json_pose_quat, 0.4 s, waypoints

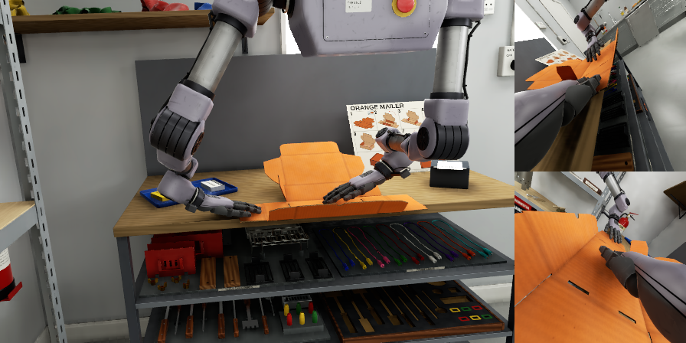R 288 -94 781, -5 21 -98, 4 98 21, 27, tips 56 104 74, 30 143 98, 5 150 106, -20 144 97, -44 122 85. L 265 297 758, 9 -26 -96, -32 91 -27, 32, tips 55 -104 74, 31 -145 94, 5 -157 98, -20 -147 95, -44 -122 85. Base. Camera -894 311 1214, 97 -8 -23, -10 -99 -4
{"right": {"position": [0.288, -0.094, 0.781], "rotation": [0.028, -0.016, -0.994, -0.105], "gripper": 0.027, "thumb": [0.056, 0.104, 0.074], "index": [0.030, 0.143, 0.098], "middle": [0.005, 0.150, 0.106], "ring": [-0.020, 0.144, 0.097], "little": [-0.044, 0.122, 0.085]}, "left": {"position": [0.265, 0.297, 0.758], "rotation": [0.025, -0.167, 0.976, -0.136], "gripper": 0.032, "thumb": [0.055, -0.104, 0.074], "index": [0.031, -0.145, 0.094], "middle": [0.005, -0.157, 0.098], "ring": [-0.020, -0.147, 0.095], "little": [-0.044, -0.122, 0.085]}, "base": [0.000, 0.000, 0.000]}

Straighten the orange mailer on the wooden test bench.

{"right": {"position": [0.287, -0.095, 0.780], "gripper": 0.028, "thumb": [0.055, 0.105, 0.074], "index": [0.030, 0.143, 0.097], "middle": [0.005, 0.154, 0.102], "ring": [-0.020, 0.144, 0.098], "little": [-0.044, 0.121, 0.086]}, "left": {"position": [0.260, 0.299, 0.752], "rotation": [0.021, -0.163, 0.979, -0.120], "gripper": 0.015, "index": [0.030, -0.138, 0.102], "middle": [0.005, -0.146, 0.110], "ring": [-0.019, -0.139, 0.103], "little": [-0.044, -0.122, 0.086]}}
